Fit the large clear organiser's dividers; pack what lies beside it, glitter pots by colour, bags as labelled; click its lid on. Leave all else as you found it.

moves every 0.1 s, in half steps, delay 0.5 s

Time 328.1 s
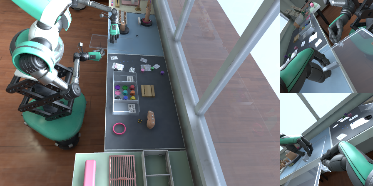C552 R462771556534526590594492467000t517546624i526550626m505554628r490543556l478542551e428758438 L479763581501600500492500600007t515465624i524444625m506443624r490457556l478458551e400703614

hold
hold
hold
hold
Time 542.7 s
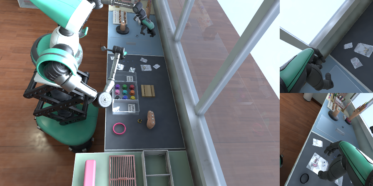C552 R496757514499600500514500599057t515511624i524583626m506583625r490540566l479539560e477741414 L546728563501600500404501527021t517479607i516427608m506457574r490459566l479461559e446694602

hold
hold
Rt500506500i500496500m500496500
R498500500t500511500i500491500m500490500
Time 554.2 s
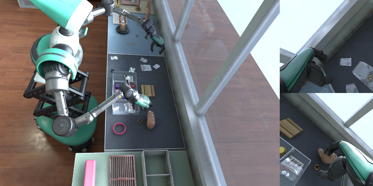C552 R536736402499600501598500519054t515512624i524581625m507581625r490540566l479539560e444719357 L567744538501600501401501516041t515480624i524423626m506426625r490459566l479461559e471697587

Lt500502500r500500501l500500501
hold
L498502500500502500500t500502500i500498500m500498500
L498510498500508500500
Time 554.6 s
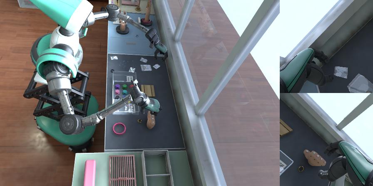C552 R545728392499600501597500525054t515512624i524581625m507581625r490540566l479539560e451718360 L573752531501600501401501511034t515478624i523428625m506429625r490459566l479461559e478700580

L497520494500514500500
L497526492500520500500
L497530494500518500500
L498532496500510500500
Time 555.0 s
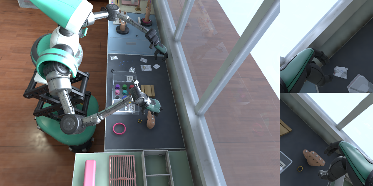C552 R545728391499600501597501526054t515512624i524581625m507581625r490540566l479539560e452718360 L574753531502600501401502511034t515477624i524429626m506428625r490460566l479461560e478700580

L498534496
L500530498
L500524500
hold
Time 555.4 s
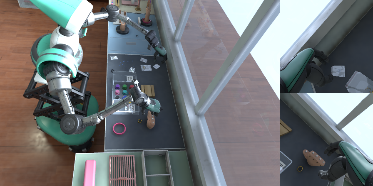C552 R545728391499600501597501526054t515512624i524581625m507581625r490540566l479539560e451718360 L573757529502600501403502523037t515479624i524427626m506427625r490460566l479461560e477702580

hold
hold
L500500500t500496500i500506499m500505500
L500500502
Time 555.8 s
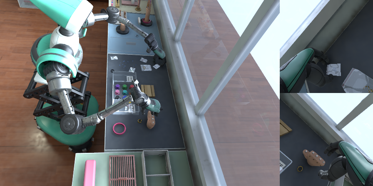C552 R545728391499600501597501526054t515512624i524581625m507581625r490540566l479539560e451718360 L573764529502600501403501525037t515479624i524427626m506427625r490460566l479461560e477705579

Lt500496500i500505500m500505500
Lt500497500i500504500m500505500
Lt500497500m500505500
Lt500497500i500504500m500505500
Lt500497500i500504500m500505500
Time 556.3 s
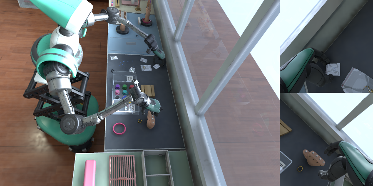C552 R545728391499600501597501526054t515512624i524581625m507581625r490540566l479539560e451718360 L573765529502600501403502525033t515478624i524429625m506429625r490460566l479461560e477705579

Lt500497500i500504500m500505500
Lt500497500i500504500m500505500
Lt500496500i500504500m500505500
Lt500496500i500504500
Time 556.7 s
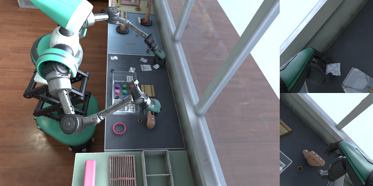C552 R545728391499600501597501526054t515512624i524581625m507581625r490540566l479539560e451718360 L573765529502600501403502525024t515474624i524434625m506435625r490460566l479461560e477705579

Lt500496500i500504500
Lt500496500i500503500
Lt500496500
Lt500496500
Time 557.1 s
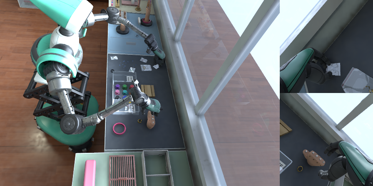C552 R545728391499600501597501526054t515512624i524581625m507581625r490540566l479539560e451718360 L573765529502600501403502525015t515470624i524439625m506441625r490460566l479461560e477705579

Lt500497499i500502499m500502499r500500499l500500499
Lt500496499i500503499m500504499r500500497l500500497
L500498500l501500497
Lr500500497
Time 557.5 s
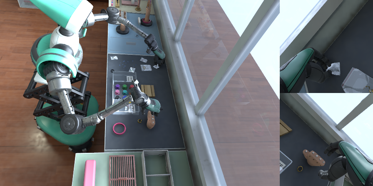C552 R545728391499600501597501526054t515512624i524581625m507581625r490540566l479539560e451718360 L573765529502600501403502525007t515466624i524443625m506444625r490460566l479461560e477705579

Lt500498499i499501500r500500497l501499498
Li499501500m500501500l500500498
Lr500500497l500500498
Lr500499498l500499498
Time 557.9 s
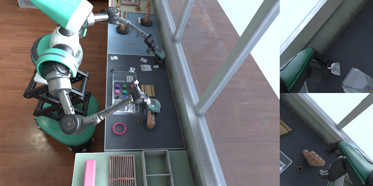C552 R545728391499600501597501526054t515512624i524581625m507581625r490540566l479539560e451718360 L573765529502600501403502525000t515461623i524446624m506447624r490460564l479461557e477705579

hold
hold
L498492500r499499499
L498482500
L500466500
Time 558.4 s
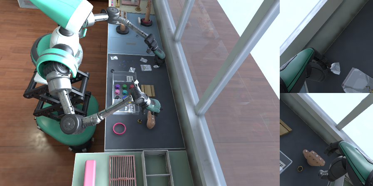C552 R545728391499600501597501526054t515512624i524581625m507581625r490540566l479539560e451718360 L573765529502600501403502525000t515460623i523447624m506448624r490460561l479461555e477705579

L500452500
L500448500e498476504
L500454500
L500468500
hold
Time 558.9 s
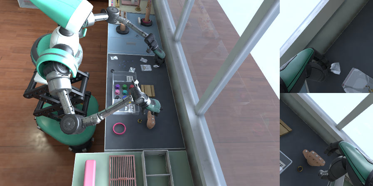C552 R545728391499600501597501526054t515512624i524581625m507581625r490540566l479539560e451718360 L573763529502600501403501525000t515459623i523447624m506448624r490459559l479459554e477705580

hold
hold
hold
L498498500
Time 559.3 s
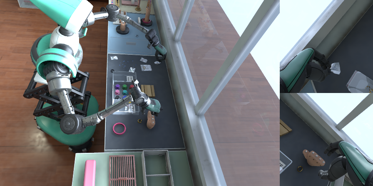C552 R545728391499600501597501526054t515512624i524581625m507581625r490540566l479539560e451718360 L573753529502600501403502525000t515459623i523447624m506448624r490459559l479459554e477700580

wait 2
L489490491500498500500
L474482480500496500500
L450480463500492500500
L428484444500488500500
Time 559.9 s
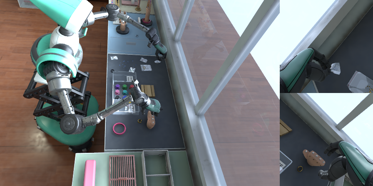C552 R545728391499600501597501526054t515512624i524581625m507581625r490540566l479539560e451718360 L573752529502600501403502525000t515459623i523447624m506448624r490459559l479459554e477700580

L420490437500486500500t500503502i501497501m500496501r501503504l501502506
L418494435500486502500e496492504
L418498435500486502500e504492498
L416500436500486502500r500500502l500500502e509496491
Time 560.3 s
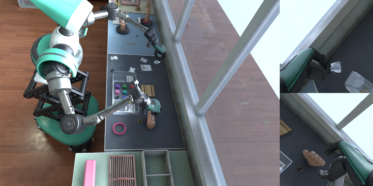C552 R545728391499600501597501526054t515512624i524581625m507581625r490540566l479539560e451718360 L567749525502600501402502522000t515459623i523447624m506448624r490459559l479459554e476699582

L416504436500486502500e515500485
L418502435500486502500e522500476
L417506433500486502500r500499501e527504467
L418510435500486502500e530506461
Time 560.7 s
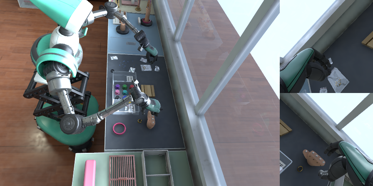C552 R545728391499600501597501526054t515512624i524581625m507581625r490540566l479539560e451718360 L552748513502600501401502513002t515462624i524445625m506445625r491461563l479461559e474698584

R500498500 L424516441498488502500r500499501
L437528452500490502500r499499501
L463542471500494502500
L487552489
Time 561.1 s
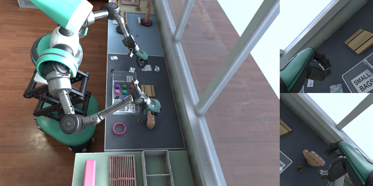C552 R545728391499600501597501526054t515512624i524581625m507581625r490540566l479539560e452718360 L534749499502600501400502502003t515463625i524444625m506444625r491461564l479461560e477698580

L500552500
L500542502500500500500e500514498
L500524500
hold
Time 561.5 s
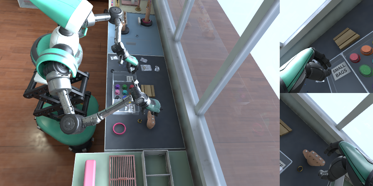C552 R545728391499600501597501526054t515512624i524581625m507581625r490540566l479539560e451718360 L520753488502600501400502494003t515463625i524444625m506444625r490460565l479461560e483700572

hold
hold
L498498500t500505500i500494500m500494500
L500496500t500510500i500489500m500489500
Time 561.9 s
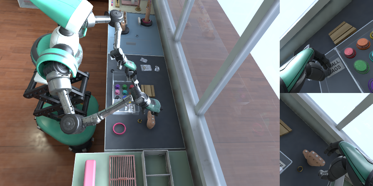C552 R545728391499600501597501526054t515512624i524581625m507581625r490540566l479539560e452718360 L519763488501600501400501493003t515463625i524444625m506444625r490460566l479461560e484705570

hold
Li500494500
Lm500494501
hold
hold
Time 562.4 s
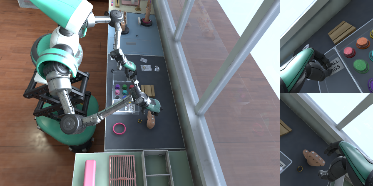C552 R545728391499600501597501526054t515512624i524581625m507581625r490540566l479539560e452718360 L519764487501600501400501493008t515464625i524442625m506442625r490460566l479461560e484705570

Lm500498500
hold
Lm500501500
hold
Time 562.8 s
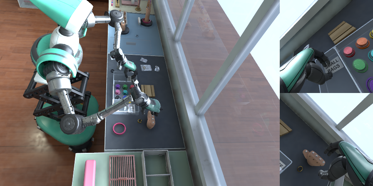C552 R545728391499600501597501526054t515512624i524581625m507581625r490540566l479539560e452718360 L519763487501600501400501493023t515472624i524434625m506434625r490460566l479461560e484705570

hold
L498500500m500501500
hold
L498492500t500505500i500495500m500496500
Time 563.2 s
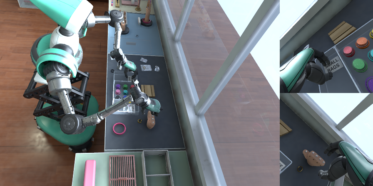C552 R545728391499600501597501526054t515512624i524581625m507581625r490540566l479539560e452718360 L519763488501600501400501493024t515473624i524434625m506433625r490460566l479461560e484705570

L500478500
L501460508500506500500
L504446522500516500500
L508442543500524498500
L514452567500528498500e441468578
L518468583500530500500e424474586
L518490587500530500500e417488578
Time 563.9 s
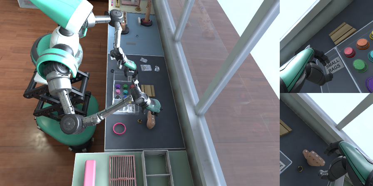C552 R545728391499600501597501526054t515512624i524581625m507581625r490540566l479539560e452718360 L519759488501600501400501495033t515477625i524429625m506429626r490460566l479461560e484703571

L515508573500526500500
L510524543500518500500
L506524518
L500514504500502500500
